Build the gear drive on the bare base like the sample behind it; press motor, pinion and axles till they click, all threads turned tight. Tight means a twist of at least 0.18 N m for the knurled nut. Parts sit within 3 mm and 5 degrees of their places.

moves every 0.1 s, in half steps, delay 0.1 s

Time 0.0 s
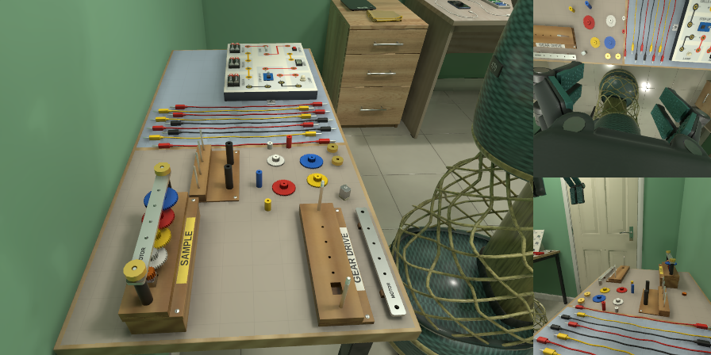C540 R541537427500600500519500598112e610438517

hold
B500500505
B500500518
B500500534
R499500496 B500500549
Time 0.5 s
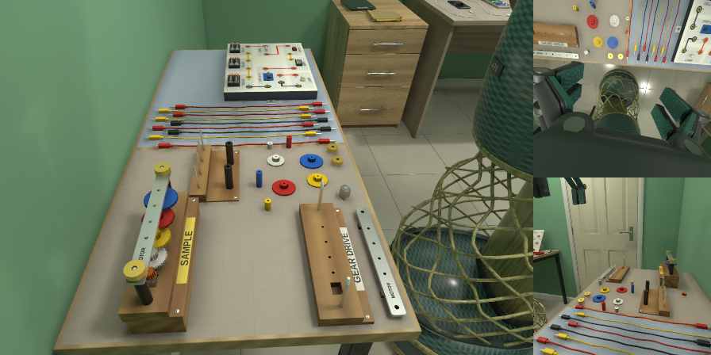C540 R542537420500600500513500599112e605438513

R500500496 B500500559
R500500496 B500500565
B500500565
B500500561
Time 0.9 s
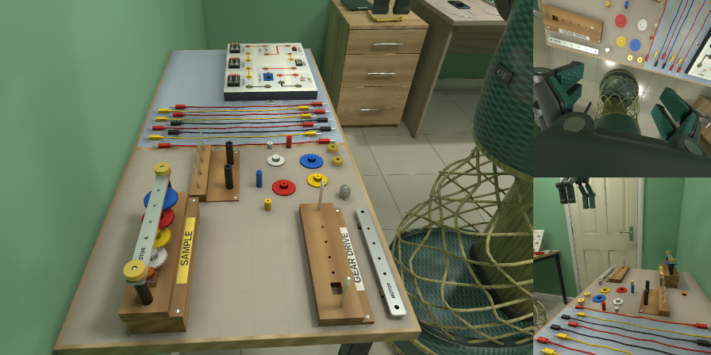C540 R546537393500600500494500600112e590438497

B500500551
B500500538
R500500503 B500500521
hold
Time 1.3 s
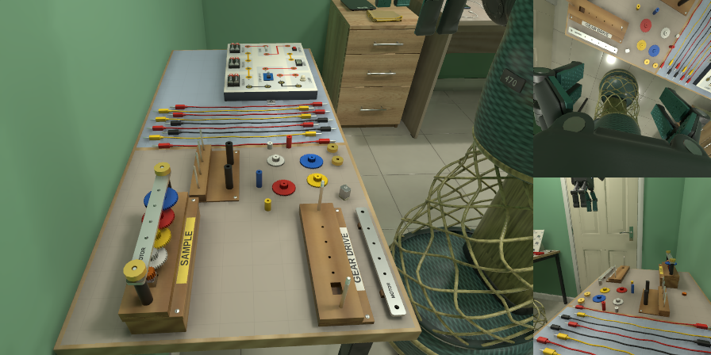C540 R551538378500600501482499598112e583438487

R499498504
R500498503
hold
hold
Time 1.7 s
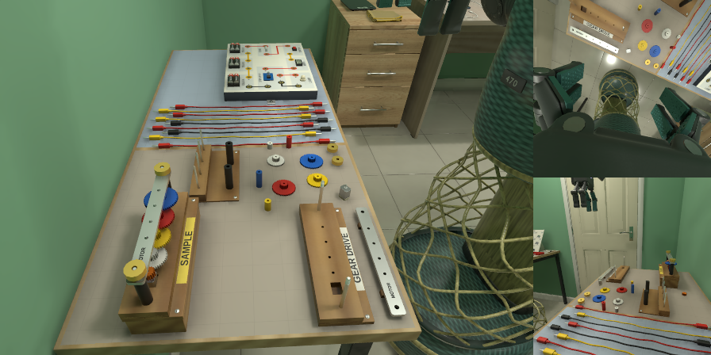C540 R551537379500600500482500598112e583438487

hold
hold
R499512502500490500500
R496528502500478500460
R489550504498460499460
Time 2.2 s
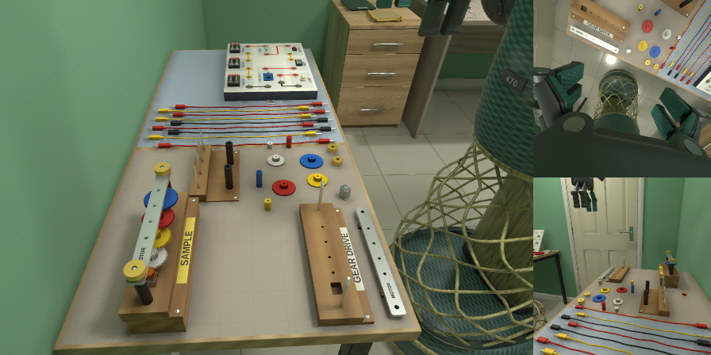C540 R551539379500600500477500597112e580439488

R486570507500444500460e433546512
R484586510499432502460e423558512
R482592509499426502460e421564511
R484592510500426500471e424568508
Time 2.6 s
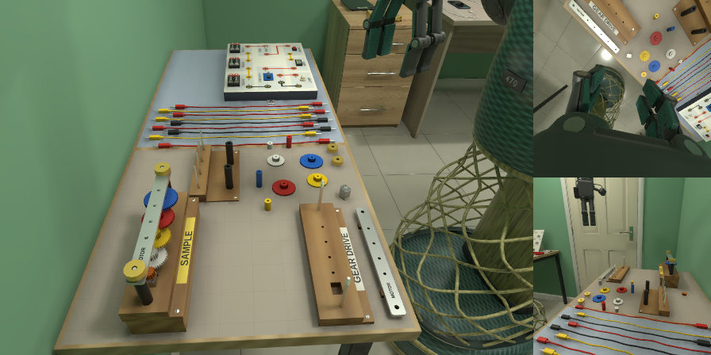C540 R548555381500600500437500578052e564451490

R485594509500426500500e428570506
R485594509500426500500e432572504
R482592509499426502500e437572505
R482592509499426502500e441574503
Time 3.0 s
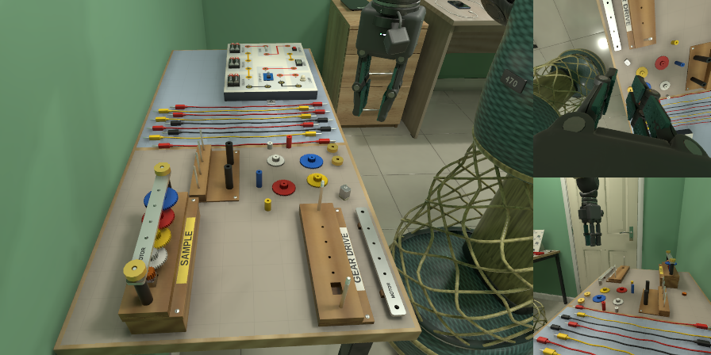C540 R544576383501600500405500531027e549468491

R485592509500428500500e446572500
R485590509500430500500e452572499
R485584509499434502500e458566501
R489570507499446502500e467556499
